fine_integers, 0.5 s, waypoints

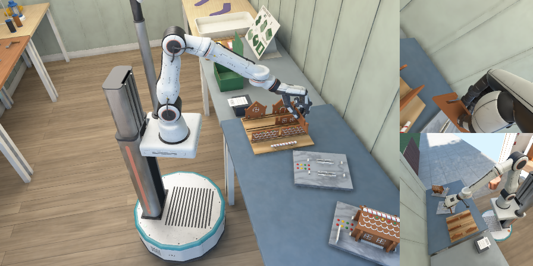R 696 37 236, 34 -32 -88, 92 33 24, 3, tips 21 53 177, 33 77 179, 9 78 177, -14 61 80, -32 60 72. Base. Camera 441 -1157 1218, -15 72 -68, 99 13 -8
69612,3674,23603,15859,21273,-783,329,2096,5284,17661,3343,7713,17876,883,7772,17748,-1437,6126,7984,-3156,5980,7237,0,0,0

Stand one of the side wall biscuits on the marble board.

77855,-2992,18536,8848,24864,-35,23,2250,6341,17382,3206,7085,17665,844,7284,17502,-1452,6157,7951,-3107,5983,7252,11,3,0
